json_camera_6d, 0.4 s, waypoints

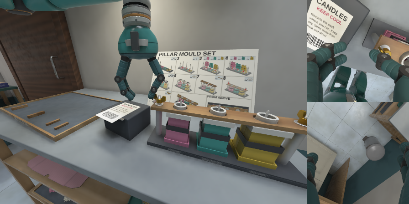R 400 -38 -164, 0 93 37, -42 -34 84, 126, tips 0 -75 146, 12 74 147, -12 74 147. L -33 -22 275, 1 93 37, 100 0 -4, 36, tips 0 27 146, 12 -26 146, -12 -26 146. Base. Head 40 22. Camera 220, 0 -93 -37
{"right": {"position": [0.400, -0.038, -0.164], "rotation": [-0.906, 0.158, -0.392, -0.422, -0.340, 0.840], "gripper": 0.126, "thumb": [0.000, -0.075, 0.146], "index": [0.012, 0.074, 0.147], "middle": [-0.012, 0.074, 0.147]}, "left": {"position": [-0.033, -0.022, 0.275], "rotation": [0.035, -0.368, 0.929, 0.999, 0.005, -0.036], "gripper": 0.036, "thumb": [0.000, 0.027, 0.146], "index": [0.012, -0.026, 0.146], "middle": [-0.012, -0.026, 0.146]}, "base": [0.000, 0.000, 0.000], "head": [0.700, 0.382]}

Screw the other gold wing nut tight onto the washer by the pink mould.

{"right": {"position": [0.401, -0.038, -0.164], "rotation": [-0.906, 0.158, -0.392, -0.422, -0.339, 0.841], "gripper": 0.126, "thumb": [0.000, -0.075, 0.146], "index": [0.012, 0.074, 0.147], "middle": [-0.012, 0.074, 0.147]}, "left": {"position": [-0.006, -0.027, 0.288], "rotation": [-0.093, -0.366, 0.926, 0.996, -0.039, 0.085], "gripper": 0.034, "thumb": [0.000, 0.026, 0.146], "index": [0.012, -0.026, 0.146], "middle": [-0.012, -0.026, 0.146]}, "base": [0.000, 0.000, 0.000], "head": [0.699, 0.382]}
